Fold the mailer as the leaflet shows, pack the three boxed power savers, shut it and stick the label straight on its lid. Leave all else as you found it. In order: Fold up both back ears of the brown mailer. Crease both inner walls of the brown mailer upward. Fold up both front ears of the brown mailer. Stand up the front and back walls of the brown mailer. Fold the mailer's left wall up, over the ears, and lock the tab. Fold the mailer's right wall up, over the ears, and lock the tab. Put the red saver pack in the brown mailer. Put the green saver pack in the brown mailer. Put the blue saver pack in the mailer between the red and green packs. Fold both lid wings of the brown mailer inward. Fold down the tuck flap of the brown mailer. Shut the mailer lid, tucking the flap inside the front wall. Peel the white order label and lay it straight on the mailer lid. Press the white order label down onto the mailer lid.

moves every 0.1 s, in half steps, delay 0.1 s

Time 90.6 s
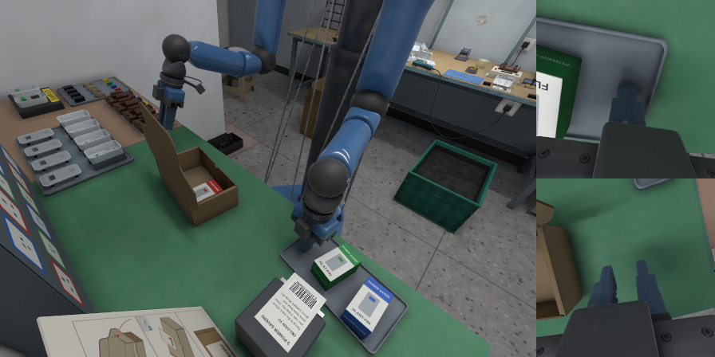C542 R425608425473594478437500578025e501571487 L533634335498600498438500578000e574571406

L499452502
L500422500500500500540
L508418493497502503540
L519430479495506506540
L536462462494510511540
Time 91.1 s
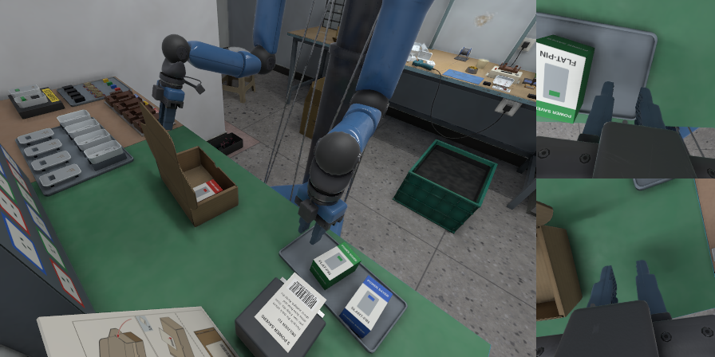C542 R425608425473594478437500578025e501571487 L535617333495600496439500579042e574571406

L547490448491512514530
L552504442490514515500
L550506445490514512500
L530504465494508508500
hold
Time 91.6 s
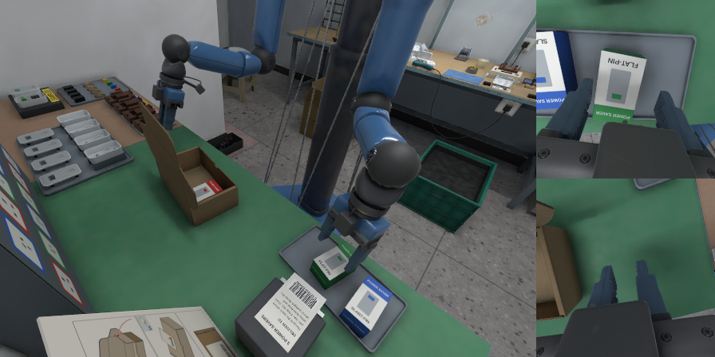C542 R425608425473594478437500578025e501571487 L546616320483598490448500586072e574571404

hold
L499498502498500499500
L502502501
L503522500
L503544500
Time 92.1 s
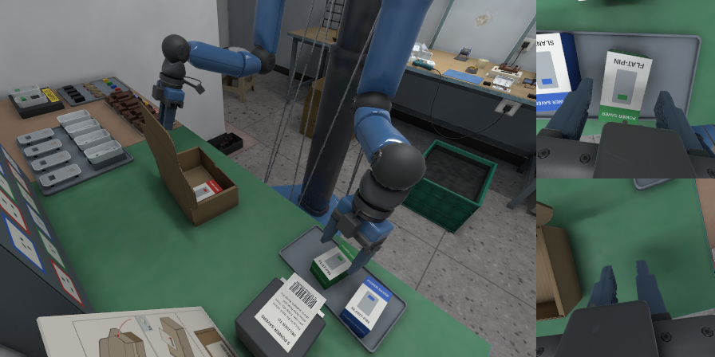C542 R425608425473594478437500578025e501571487 L547617320482598489449500586072e574571403

L503550500
L502544501500500500497
L500526500500500500496
hold
hold
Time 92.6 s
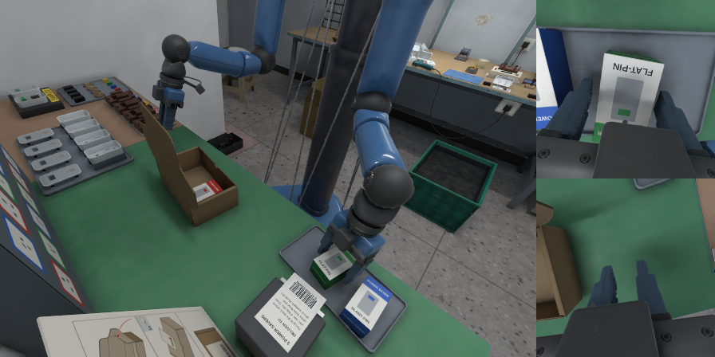C542 R425608425473594478437500578025e501571487 L547627320482598489449500586071e574571404

hold
L500500500500500500497
hold
L500500500500500500497
hold
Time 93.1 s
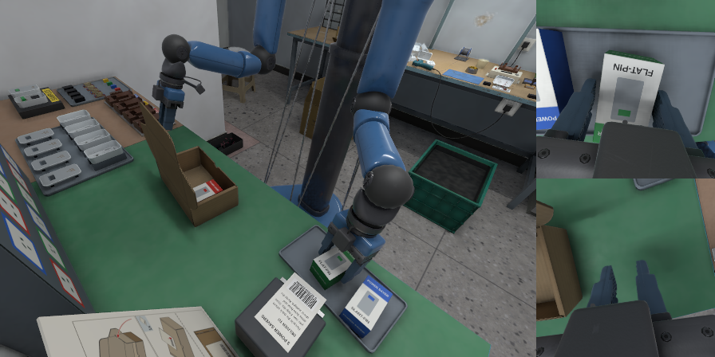C542 R425608425473594478437500578025e501571487 L547627320482598489449500586062e574571404

L502498501500500500497
hold
L500500500500500500497
hold
L500500500500500500497
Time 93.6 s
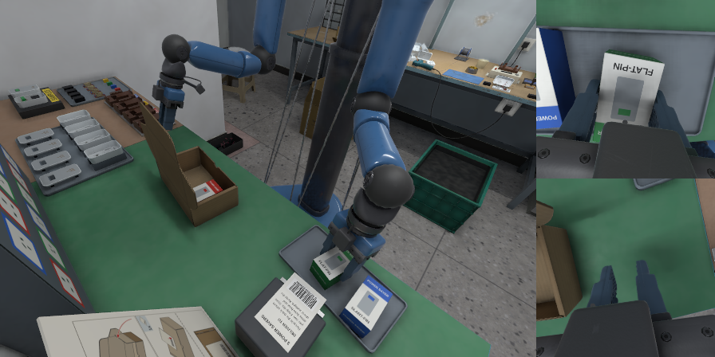C542 R425608425473594478437500578025e501571487 L547627320482598489449500586056e574571404

hold
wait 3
L500494500
L499464502
L496430502
L488416508
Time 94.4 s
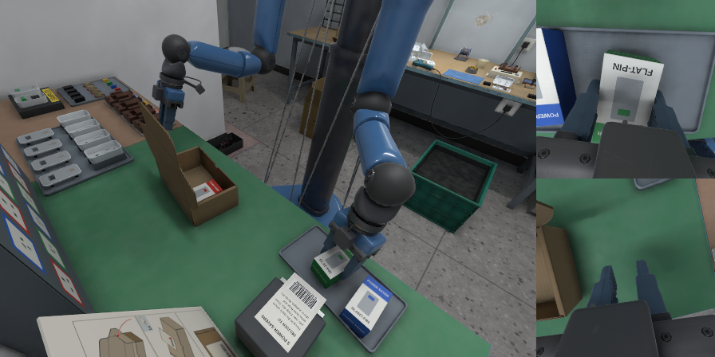C542 R425608425473594478437500578025e501571487 L547622320482598489449500586054e574571404

L473420517
L443446539
L414472559
L398486569
L395490572
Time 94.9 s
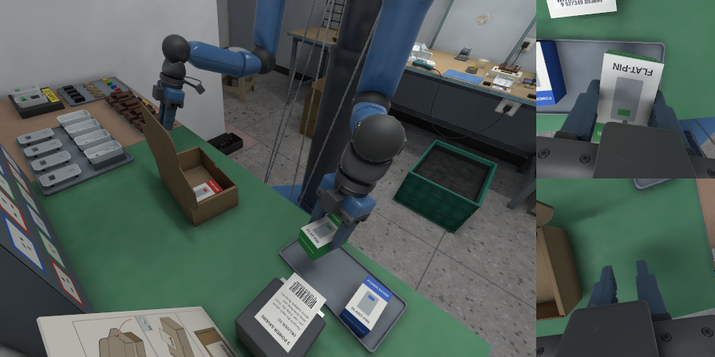C542 R425608425473594478437500578025e501571487 L535607328483598489449500586054e574571406

L397492571
L395492569
L395492569
L395494572500498503500
L394496571502494501500
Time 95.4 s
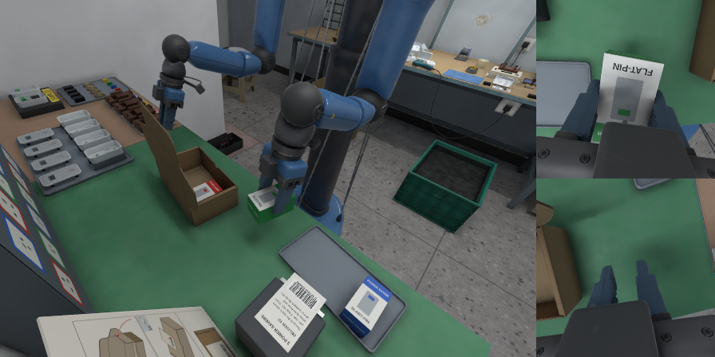C542 R425608425473594478437500578025e501571487 L506605347483598489449501586054e572571406

L395500569502494501500
L395502569502494501500
L394502571502492501500
L394502571502492501500
L397502571499492502500
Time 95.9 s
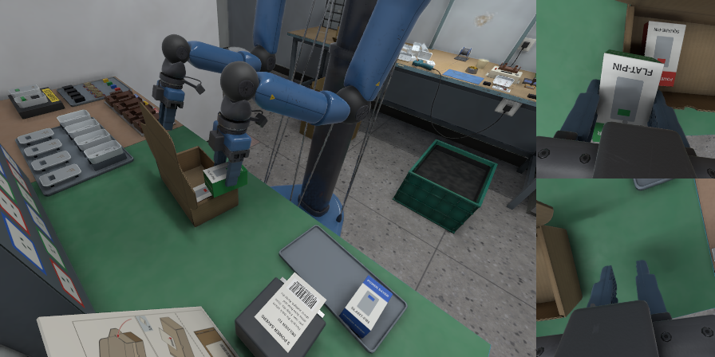C542 R425608425473594478437500578025e501571487 L475605369484598488443500582054e555568402

L399504570499492502500
L403504569502494501500
L416508566502496501500
L433510557
L462508534
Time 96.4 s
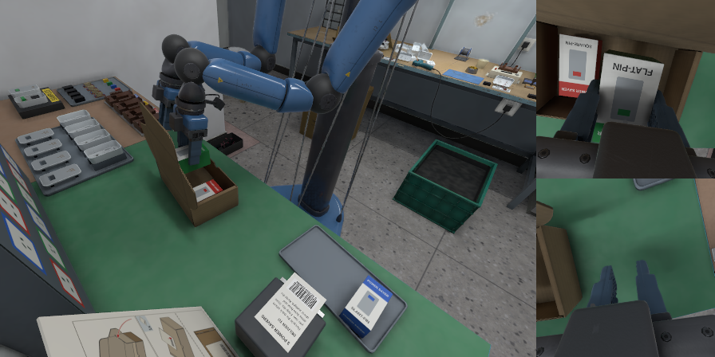C542 R425608425473594478437500578025e501571487 L450606387484598487438501578054e536562405

hold
hold
hold
hold
hold
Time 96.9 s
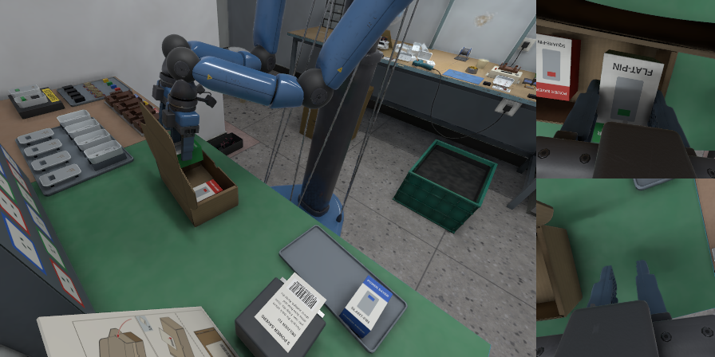C542 R425608425473594478437500578025e501571487 L447607390484598487438500578054e535562405

L500530500
L500562500
L500576500
L500574500
L500558500
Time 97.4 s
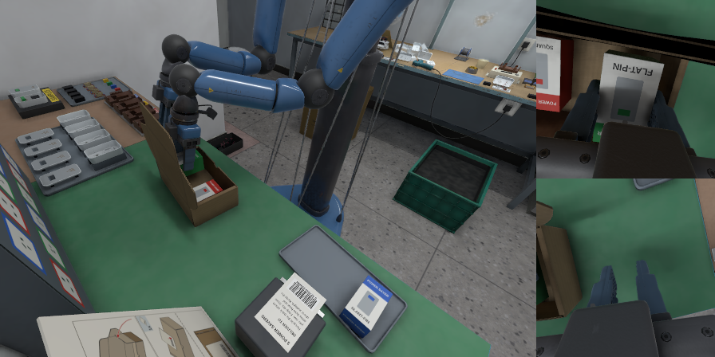C542 R425608425473594478437500578025e501571487 L447620390484598487438500578054e536562405

L500538500500500500507
L500518500
hold
hold
hold
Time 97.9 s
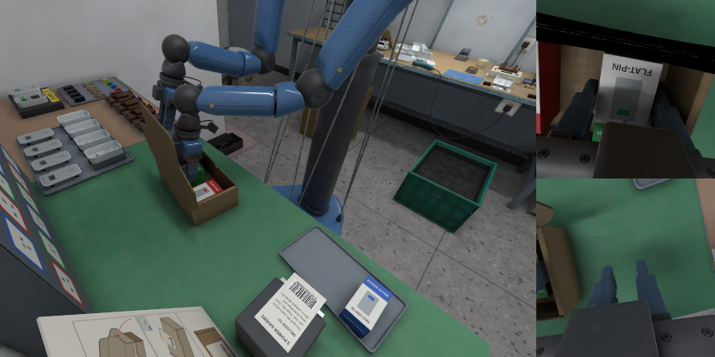C542 R425608425473594478437500578025e501571487 L447628390484598487438500578061e535562405

hold
L500464500
L500428500
L502416501
L503422500
L500452500
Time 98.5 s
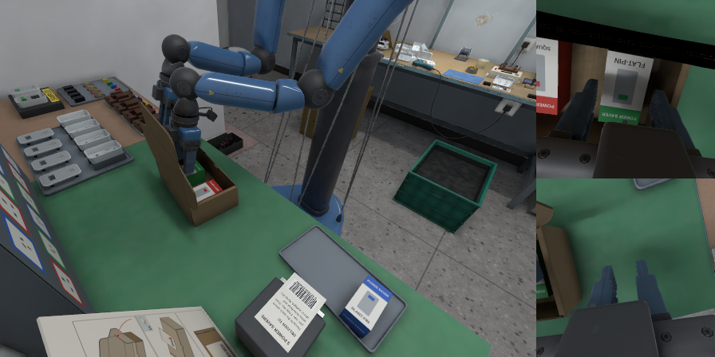C542 R425608425473594478437500578025e501571487 L447615390484598487438500578061e536562405

L500484500
hold
hold
L535502456500500500511
R505498494 L575502414
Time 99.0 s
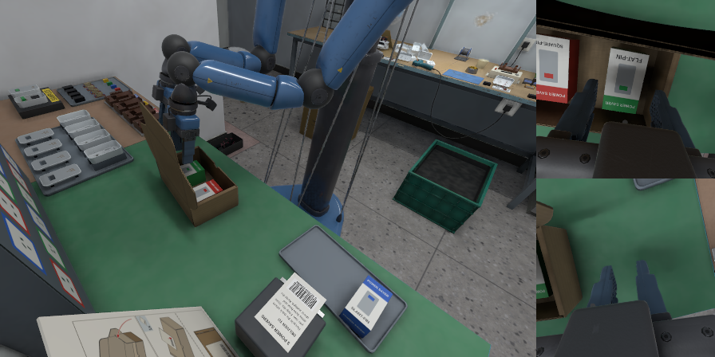C542 R425608425473594478437500578025e501571487 L447609390484598487438500578061e535562405

R530498457 L596504403500498500500
R555500419 L603504408
R566500402 L606504413500496500500
R566500399 L605502418
R566502402 L607502419500496500500
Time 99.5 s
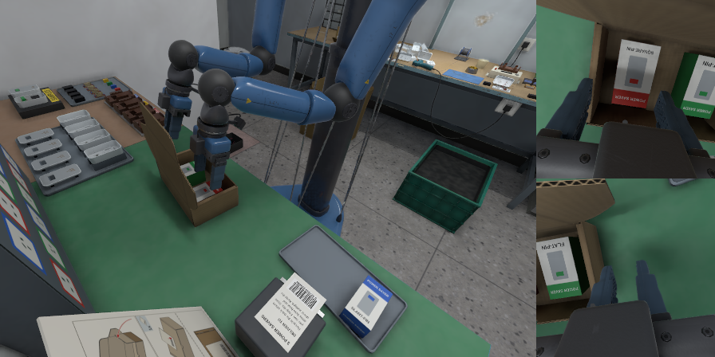C542 R434608410473594478437500578025e500570483 L471610366484598487437500577072e554568401

R565500404 L607502419498496499500
R565502404 L605502418498496499500
R561510408 L605502418498496499500
R544538436 L606504416498496499500
R522566466 L606504416498496499500
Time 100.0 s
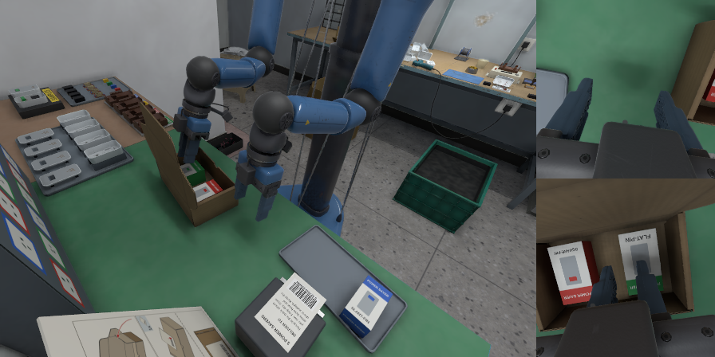C542 R453610381473594478437500578025e498567467 L503611341484598486434500575072e570571403

R507580488 L605502418498496499500
R501576498498500499517 L602500418498496499500
R499548504 L605502415498496499500
R500516503500500500529 L606502416501496498500
L608502415500496497500
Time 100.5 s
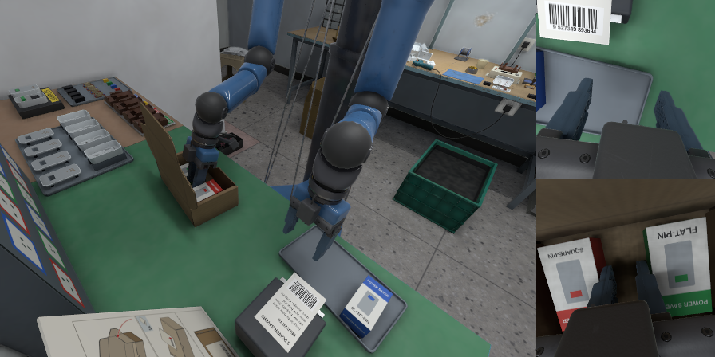C542 R455627379473594478438500578030e498567467 L529611321484598486432500573072e571571400

R500500500500500500519 L604506417498496499500
L594520425498496499500
L579530438498496499500
L547522464
L516508487
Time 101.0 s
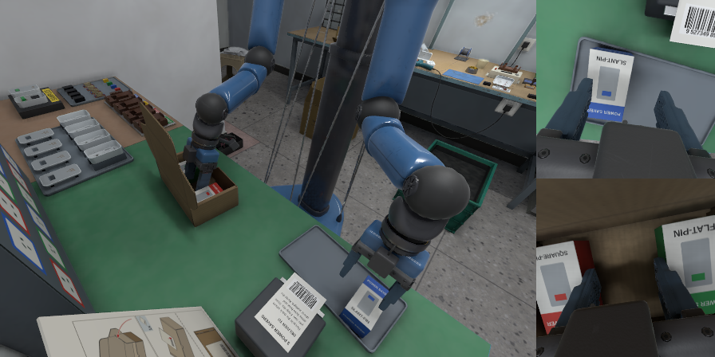C542 R455627379473594478438500578063e498567467 L557616299485598485429499570072e574568387

hold
L498498499
hold
hold
R500500500500500500497 L503522500
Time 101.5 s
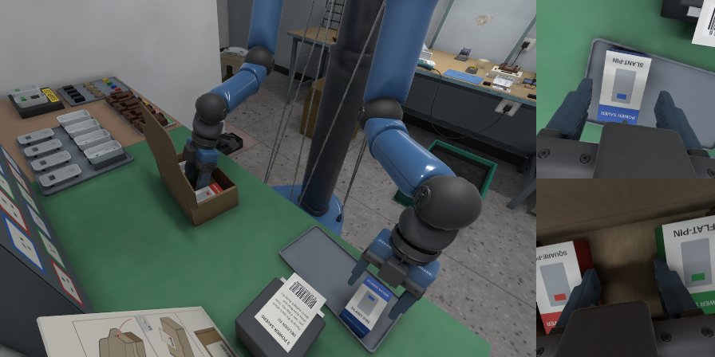C542 R455627379473594478438500578063e498567467 L558616299485598485429500570072e574568387

L504544498
L503550500
L501544498500500500497
R500498500500500500497 L502526501
L500508500500500500496
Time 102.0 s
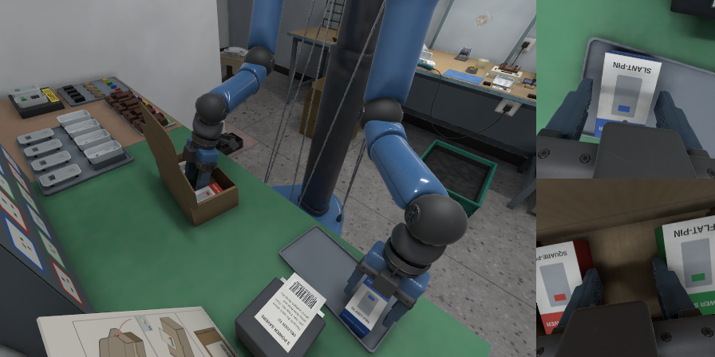C542 R455627379473594478438500578060e498567467 L558626298485598485429500570072e574568387

R502500501500500500497 L500500500
L500498500500500500497
R500500500500500500497
L500500500500500500497
R500498500500500500497
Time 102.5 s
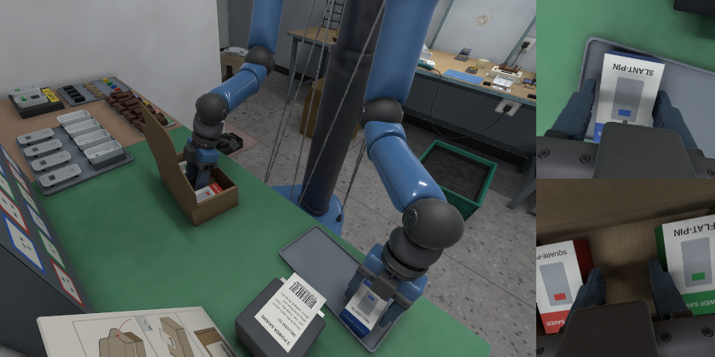C542 R455627379473594478438500578051e498567467 L559627298485598485429500570062e574568387

L500498500500500500497
R500500500500500500497
L500500500500500500497
hold
L500500500500500500497
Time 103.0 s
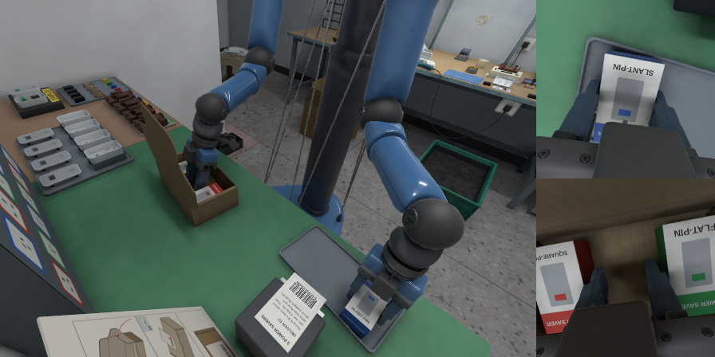C542 R455627379473594478438500578045e498567467 L559628298485598485429500570056e574568386

hold
hold
L502500501500500500497
R500494500 L502492501
R500462500 L499462502500500500496
R503430500 L495428503500500500508
